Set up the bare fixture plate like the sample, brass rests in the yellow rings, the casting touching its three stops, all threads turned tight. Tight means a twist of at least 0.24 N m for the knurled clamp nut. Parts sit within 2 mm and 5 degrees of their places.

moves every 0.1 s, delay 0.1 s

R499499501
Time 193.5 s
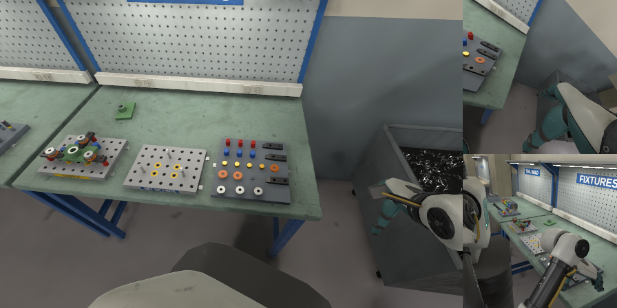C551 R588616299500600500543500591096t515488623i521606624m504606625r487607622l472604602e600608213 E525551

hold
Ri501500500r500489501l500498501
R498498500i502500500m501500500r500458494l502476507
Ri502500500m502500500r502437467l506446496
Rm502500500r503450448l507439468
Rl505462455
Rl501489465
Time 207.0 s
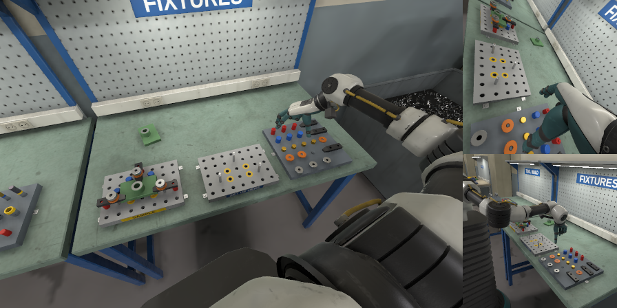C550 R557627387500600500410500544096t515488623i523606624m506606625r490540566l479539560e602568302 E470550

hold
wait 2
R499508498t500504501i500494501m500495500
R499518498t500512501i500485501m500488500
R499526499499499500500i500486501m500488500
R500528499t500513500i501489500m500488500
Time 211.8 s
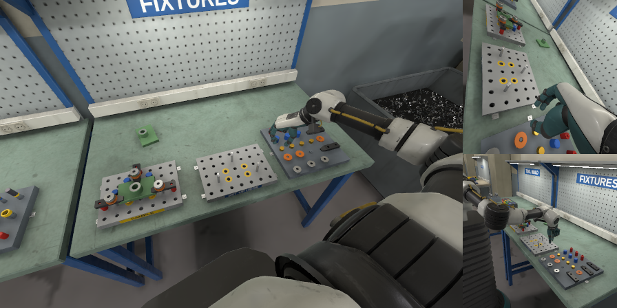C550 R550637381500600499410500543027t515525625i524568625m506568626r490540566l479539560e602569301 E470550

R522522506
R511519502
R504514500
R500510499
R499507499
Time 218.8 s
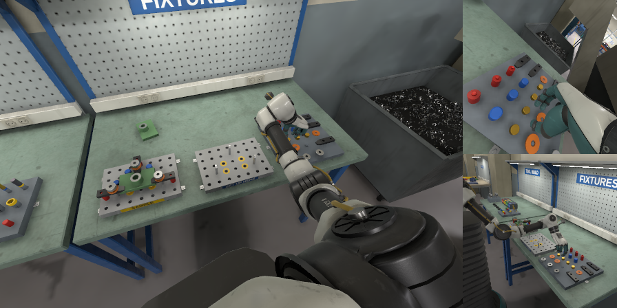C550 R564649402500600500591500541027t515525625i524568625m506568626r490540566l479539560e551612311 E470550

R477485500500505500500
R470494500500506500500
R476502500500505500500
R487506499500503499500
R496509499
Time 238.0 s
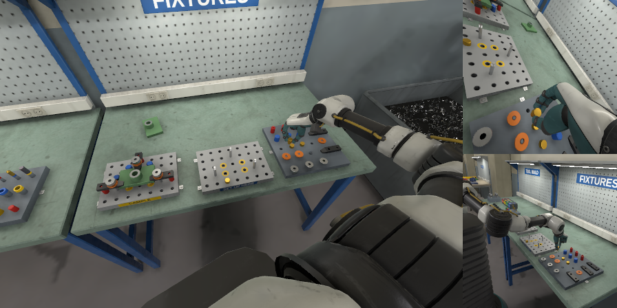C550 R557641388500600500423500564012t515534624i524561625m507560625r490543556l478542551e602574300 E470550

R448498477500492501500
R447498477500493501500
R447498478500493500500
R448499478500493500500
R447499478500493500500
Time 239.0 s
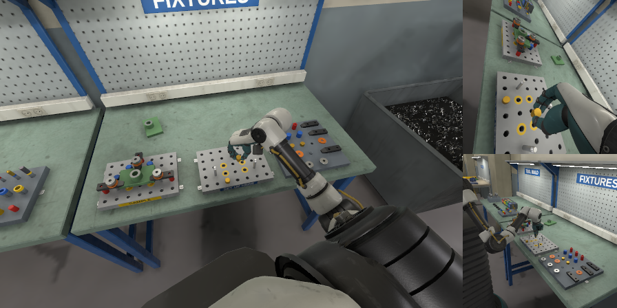C550 R505642366500600500409500541012t515534624i524561625m507560625r490543556l478542551e568618293 E470550

R469514486499495500500
R481516491500497500500
R492514495
R498511498500499500500
R500509499
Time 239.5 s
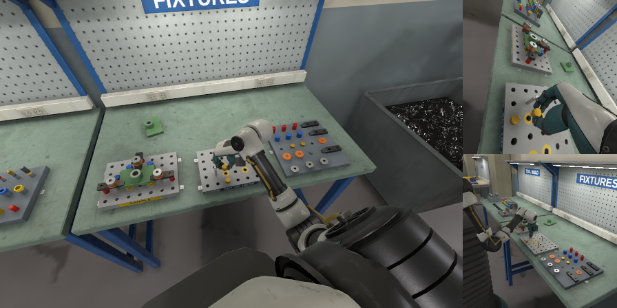C550 R494650361500600500407500536012t515534624i524561625m507560625r490543556l478542551e548627287 E470550

R499506500
R499503499
hold
hold
R499503500
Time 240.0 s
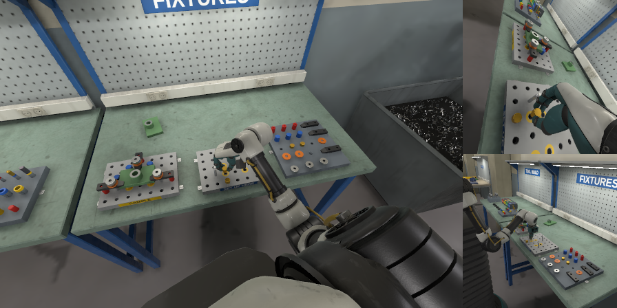C550 R494652361500600500406500535012t515534624i524561625m507560625r490543556l478542551e548627287 E470550

R500507501
R499509500
R499508499t503515495
R499509499t503513496
R499509498t503515495
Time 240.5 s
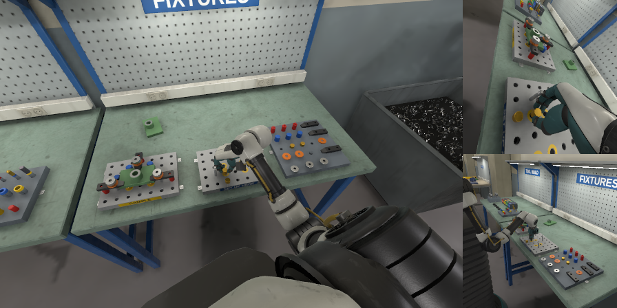C550 R494656362500600500407500536012t515533624i524560625m507559625r490543556l478542551e548628286 E470550

R499508498
Rm499495498
hold
hold
R498499498501503500500t501508498i499496499m500498499
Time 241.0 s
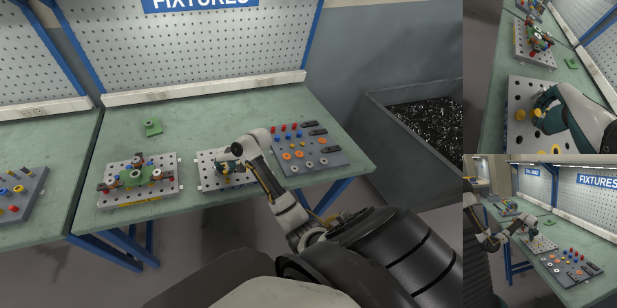C550 R494658362500600499407500536012t515533624i524560625m506559624r490543556l478542551e548628285 E470550

R498499499501505500500t500499500i501500500m501500500
R498498499t500498500i500502500m501502500
R498496499t500496500i500505500m500505500
R499489499500501500500t501494500i500508500m500508500r500499502l500499501
R501480500i500508500r500497503l500500503
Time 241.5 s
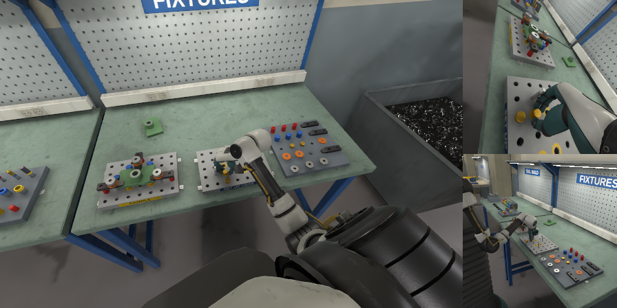C550 R494658362500600500408500540019t515529625i524564625m506563624r490543556l478542551e547628284 E470550

R508469502t500498500i500506500m500504501r500498506l500499503
R518462505500499499500i500501500r500499504l501498506
R533466510i500498500
R545475514500499500500r500500502l500500503
R552486516r500500502l500500502
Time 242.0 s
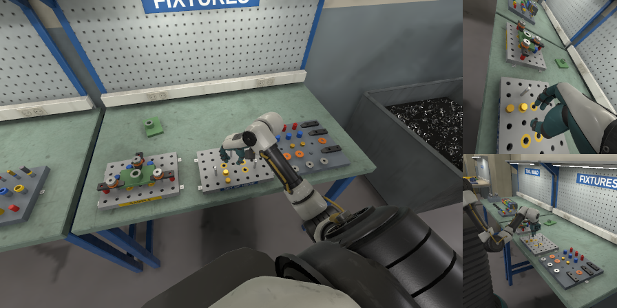C550 R504643365500600500408500540028t515526625i524569625m506568625r490540562l479539558e559623291 E470550

R554493516500499500500r500500502
R554497517500499500500r500500502
R552498517500499500500r500500502
R553499517500499500500r500500502
R553499517
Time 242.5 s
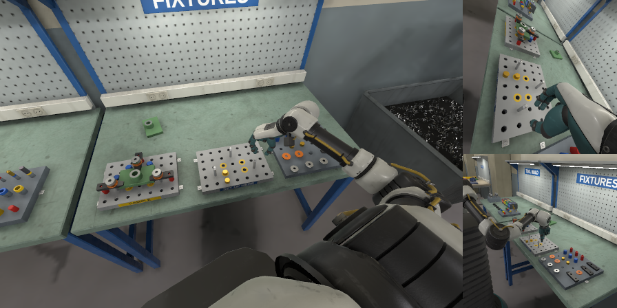C550 R531641374500600500408500538027t515526625i524568625m506568625r490540565l478539559e592595297 E470550

R554498518
R554498517500499500500
R554498516
R553498516500499500500
R551500517
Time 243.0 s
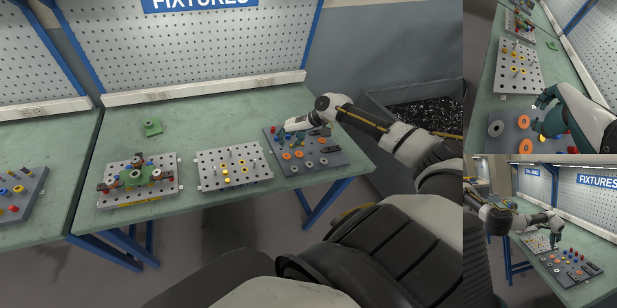C550 R559641382500600500407500537027t515526625i524568625m506568625r490540566l478539559e601573301 E470550

R549503515
R540506512500499499500
R531509508500499499500
R517511504
R507511501
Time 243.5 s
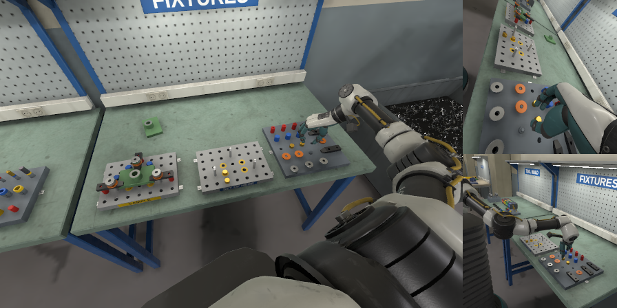C550 R581644389499600500407499536027t515526625i524568625m506568625r490540566l478539559e595580305 E470550

R500509499
R499507498
R499504498
hold
hold
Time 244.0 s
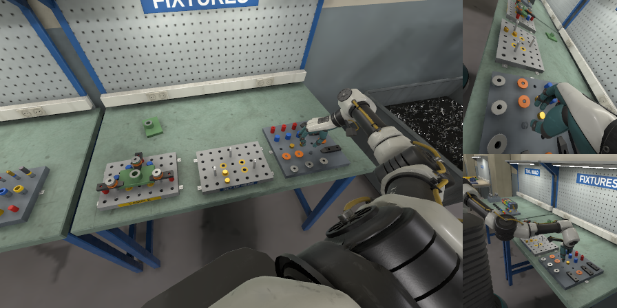C550 R581649389500600500407500536027t515526625i524568625m506568625r490540566l478539559e592584307 E470550

hold
hold
hold
R499498499
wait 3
R497491499500502500500
R492484500500504500500
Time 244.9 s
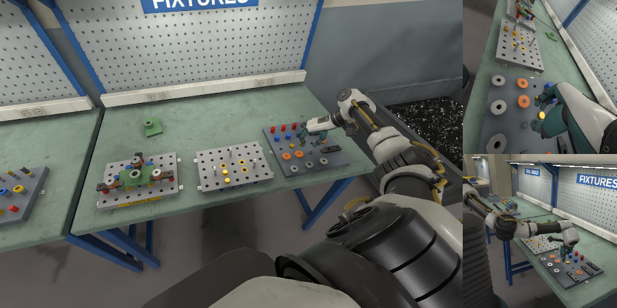C550 R581649390500600500407500536027t515526625i524568625m506568625r490540566l478539559e592585307 E470550

R480484502500507500500
R468489503500509500500
R466496503500509500500
R472501503501508500500
R483506502
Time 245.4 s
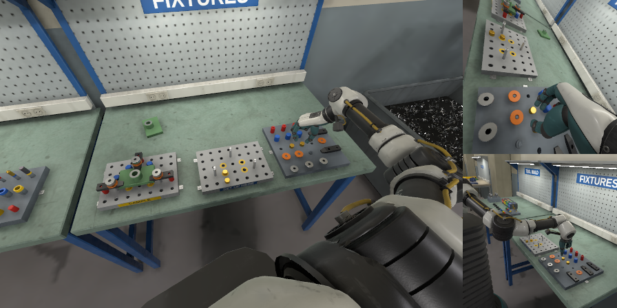C550 R571644392500600500411500547027t515526625i524568625m506568625r490540566l478539559e595583304 E470550

R493508500500502500500
R498508499
R499507499
R499503499
hold
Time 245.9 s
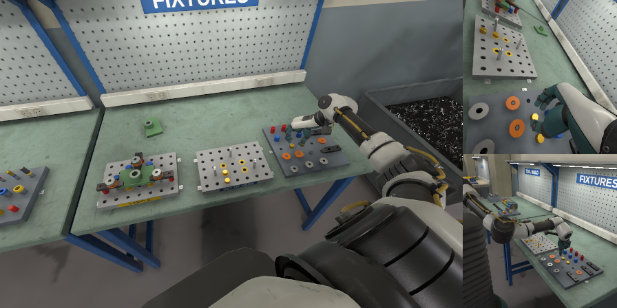C550 R567648392500600500414500551027t515526625i524568625m506568625r490540566l478539559e593587303 E470550

hold
R500505499
R500512499
R500518499
R500518499t500506500i500496500m500495500
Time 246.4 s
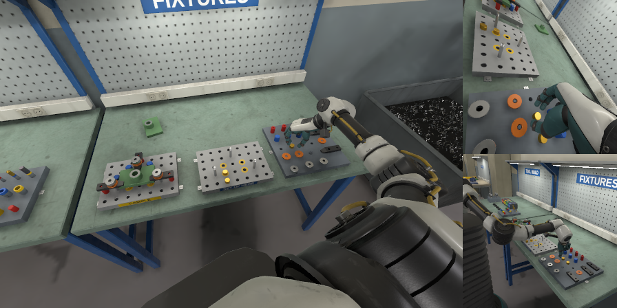C550 R567652393500600500414500551027t515526625i524568625m506568625r490540566l478539559e591590304 E470550

R500515499
R499510499t500506500i500496500m500495500
R500506498t500505499i500496500m500500499
Rt500505499i500496500m500501499
Rt500504500i500495500
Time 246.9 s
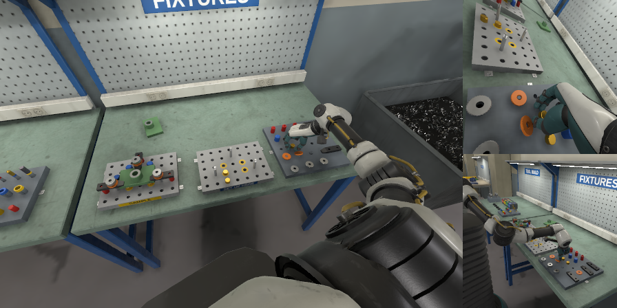C550 R567659393500600500414500550015t515534624i524562625m507566626r490540566l478539559e587594304 E470550

R500498499i500495500
Rt500503500i500495500m499500500
Rt500504500i500495500
Ri500495500
Rt500503500i500495500
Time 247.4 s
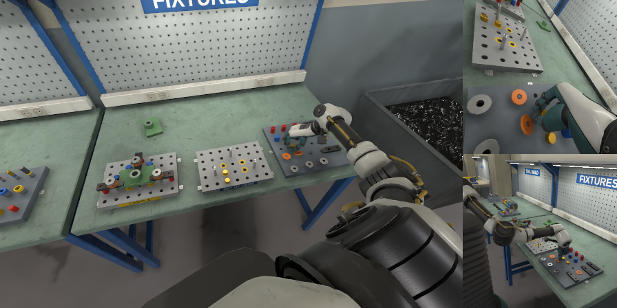C550 R567659393500600500414500550007t515539624i524555625m506568625r490540566l478539559e587594304 E470550

R499496499t500502500i500497500
R499491499t500503499i499499499m500497499r500500499
R499484499t501508497i498497498m500495498r500500497l501500498
R498474498t502513494i498495497m500492497
R493467496t502513495i498493497m500493498r500500497l501500497
